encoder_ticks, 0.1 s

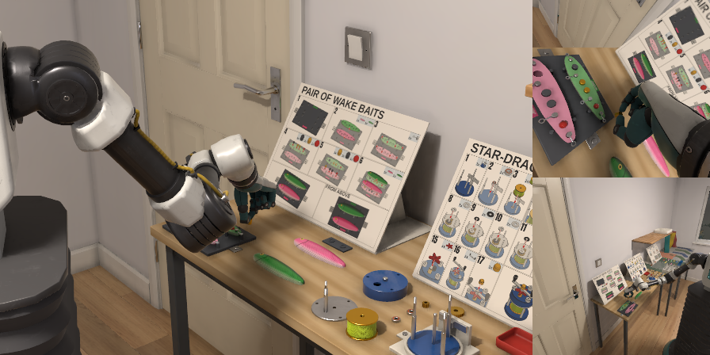R joints 8 35 79 14 -57 33, 464 -537 47, -1 -2 -100, 83 -56 0, 1, tips 18 34 106, 19 57 108, 6 44 68, -10 41 60, -21 40 55. Torso joints 443. Base. Camera -1195 -222 837, 91 -19 -38, -22 -98 -2
2142,2451,2942,2207,1400,2428,1,18,34,106,19,57,108,6,44,68,-10,41,60,-21,40,55,443,0,0,2048

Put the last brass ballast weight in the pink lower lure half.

2213,2345,2922,2074,1340,2418,1,18,37,105,19,54,107,6,44,68,-10,41,60,-21,40,55,443,0,0,2048
